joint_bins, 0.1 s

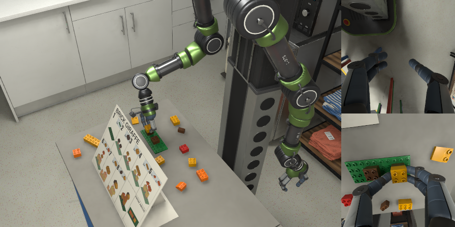R joints -4 -21 96 38 -81 77, 289 -146 843, 1 -4 -100, 15 -99 5, 26, tips 0 -20 143, 12 24 146, -12 24 146. L joints -7 -41 43 0 -43 0, -240 263 683, -2 0 -100, -99 13 2, 46, tips 0 32 145, 12 -31 147, -12 -31 147. Torso joints 814. Base. Camera 551 972 1985, -23 -70 -68, -95 33 -2

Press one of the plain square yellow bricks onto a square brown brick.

128 127 130 128 127 129 60 128 126 128 128 129 128 128 129 128 128 128 127 128 128 128 93 128 128 128 128 128 128 128 128 128 128 128 128 128
